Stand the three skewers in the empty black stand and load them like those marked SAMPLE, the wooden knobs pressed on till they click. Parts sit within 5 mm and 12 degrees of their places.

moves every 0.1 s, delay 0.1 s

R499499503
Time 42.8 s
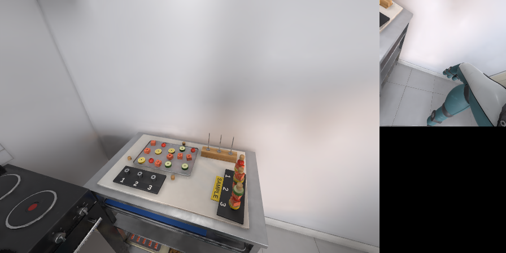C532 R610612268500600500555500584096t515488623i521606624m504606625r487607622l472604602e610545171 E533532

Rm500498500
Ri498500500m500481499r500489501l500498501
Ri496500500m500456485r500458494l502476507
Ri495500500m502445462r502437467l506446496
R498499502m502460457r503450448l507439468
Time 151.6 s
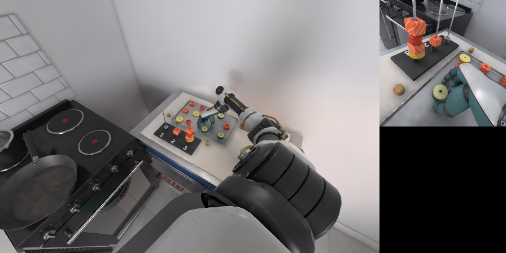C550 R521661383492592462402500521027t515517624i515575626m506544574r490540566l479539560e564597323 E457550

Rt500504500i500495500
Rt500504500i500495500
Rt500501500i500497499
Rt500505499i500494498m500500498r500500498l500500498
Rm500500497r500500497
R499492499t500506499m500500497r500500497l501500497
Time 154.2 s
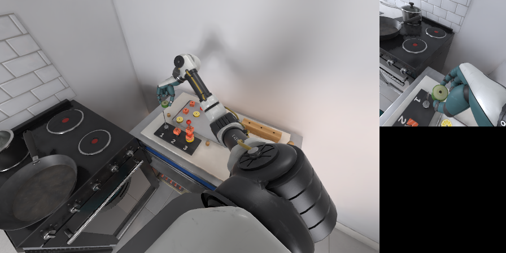C550 R468617390486592464408500538022t515520624i515570626m506544567r490541559l479540553e532599333 E457550

R492503478
R495505484
R497507491
R499508496
R499509498
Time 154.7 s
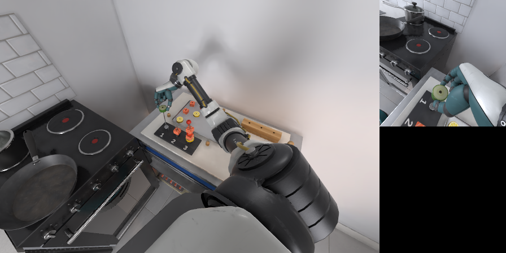C550 R466619384486592464408500538022t515520624i515570626m506544567r490541559l479540553e534604329 E457550

R500511498
R500520498
R500530498t501506500r499501500
R500542498
R500547499
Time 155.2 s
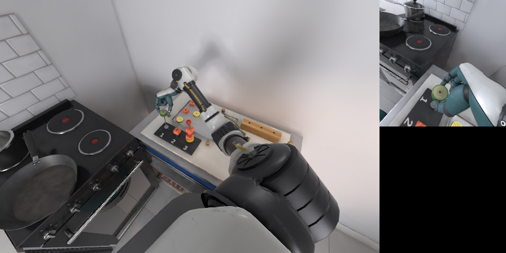C550 R465628383486592464407500538022t515520624i515571626m506544567r490541559l479540553e533606327 E457550

R500549499
R500544499
R500533498
R500521498
R499508498
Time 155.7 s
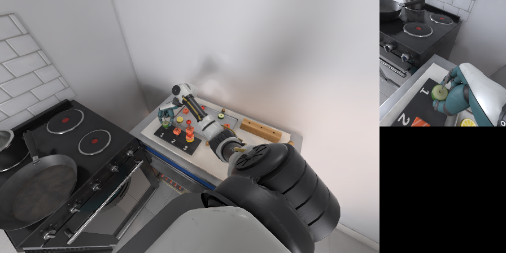C550 R465649383486592464407501538022t515520625i515571626m506544567r490542559l478540553e531611322 E457550

R500502498
R500498499
hold
hold
hold
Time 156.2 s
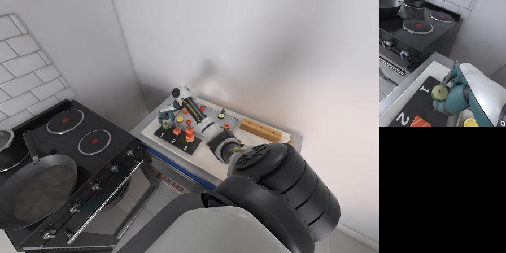C550 R465652383486592464407500538022t516520625i515571626m506544567r490542559l478540553e530612322 E457550

R500497499t500503499i500497499
R500495499t499500500i500500501
R500494499t500498500i500502500
R500493500t500496500i500504500
R504489503t500490500i500511499m500500502r500500502l500500502
R509485508t500490500i500512500m500500504r500499504l500499504
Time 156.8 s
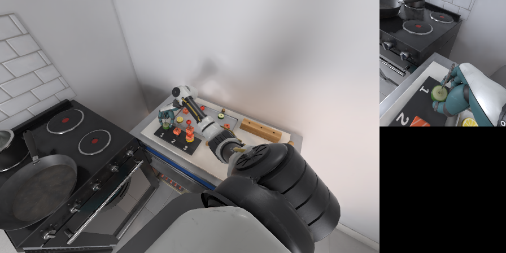C550 R465650384486592464408500538027t515517625i515574626m506544567r490542559l478540553e530611322 E457550

R522485514t500494500i500508500m500500506r500499505
R534490518r500499503l501499503
R546497520m500500503r500500502
R550503520r500500502l501500502
R550508519m500500501
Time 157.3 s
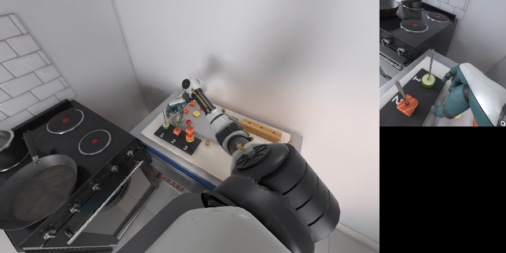C550 R479647391486592464408500538040t515509625i515584626m506544573r490540565l479539558e537606327 E457550

R548509518l500500501
R539507514
R529504510500500500500
R515501504
hold
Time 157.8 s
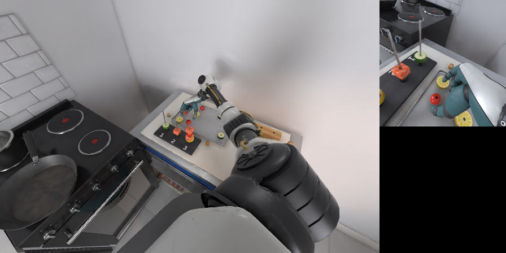C550 R498651399485592464408500538040t515509625i515584626m506544574r490540566l478539559e544599331 E457550

hold
hold
R499505496t500504500i500496500
R498512494
R498518493t500504500
R498518494t500503500i500495500
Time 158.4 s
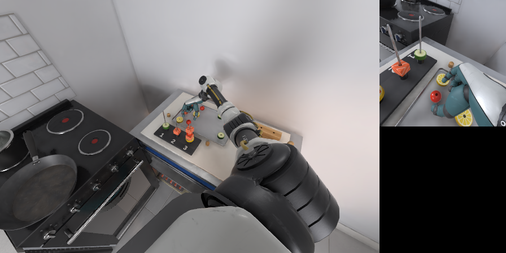C550 R498653398485592464408500538036t515512625i515581626m506544574r490540566l478539559e544599331 E457550

R499517495t500503500
R499513497t500503500i500495500
R500507498t500504500i500494500
Rt500504500i500494500
Rt500504500i500494500
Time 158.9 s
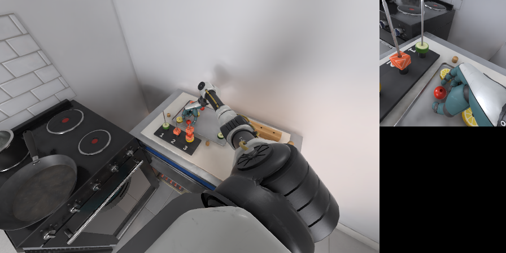C550 R498661397485592464408500538028t515516625i515575626m506544574r490540566l478539559e541601330 E457550

Rt500505500i500493500
Rt500505500i500493500
Rt500505500i500493500
Rt500502500
Rt500505499i501494498
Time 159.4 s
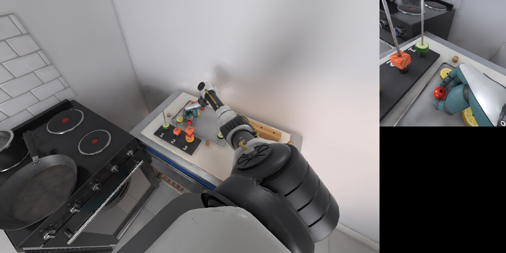C550 R498661397485592464408500538017t515522625i515566626m506544574r490540566l478539559e541601330 E457550

Rt500507498i501493497m500500497r500500497l501500497
R500493498t500509498i501492498
R499484498m500500497r500500497
R497472495500499501500m500500497r500500497l500500498
R493460490500498501500m500500497l500501498
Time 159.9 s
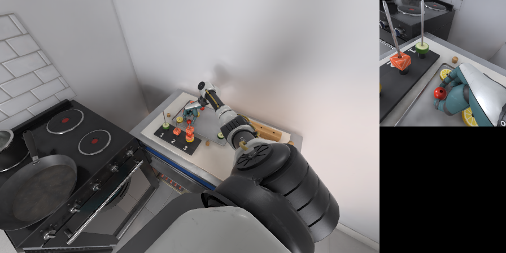C550 R497659397485592464408500538015t515523624i515564626m507544571r490540563l479539557e542601330 E457550

R489452484500496500500
R485448480500495500500t501507499m500500497r500501498l500501498
R483448478500494500500
R482448478500493500500
R482449477500493500500
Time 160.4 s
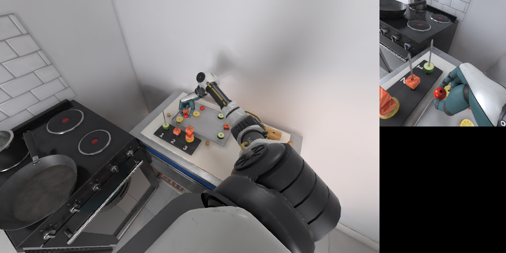C550 R492638391487592463405500532015t515523624i515563626m507544567r490541560l478540554e551599329 E457550

R481450476499493500500
R483457477499495500500
R486467481500496501500
R491479486500497501500
hold
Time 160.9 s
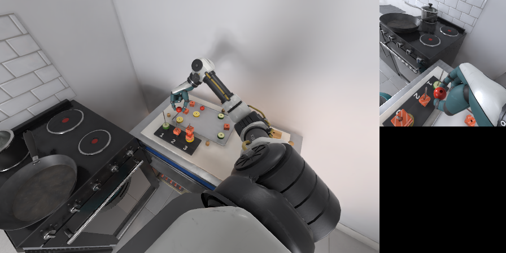C550 R485618381491592463403500523015t515523624i515563626m507544566r490541559l478540554e554596330 E457550

hold
hold
hold
hold
R496499489
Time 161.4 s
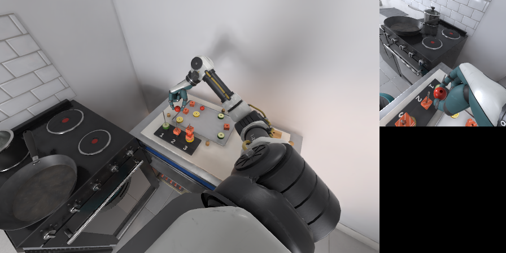C550 R484616379491592462402499522015t515523624i515563626m507544566r490541559l478540554e554595331 E457550

R493500480
R492503478
R495506484
R497509492
R499510497
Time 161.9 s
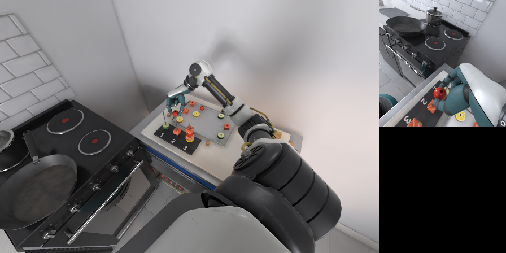C550 R481618373491592462402499522015t515523624i515563626m507544566r490541559l478540554e557597328 E457550

R499511499
R499514499
R499525498t502508499r500501499
R500537498
R500546498
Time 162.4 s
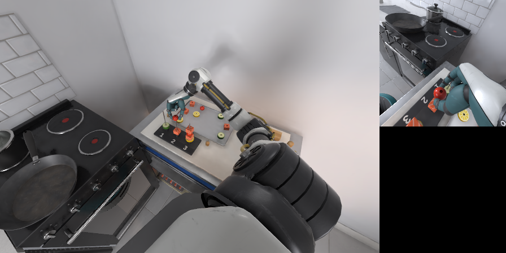C550 R481627373491592462402499522015t515523624i515564626m507544566r490542559l478540553e556600326 E457550

R500546499
R500536499
R500523499
R499509499
R499503498
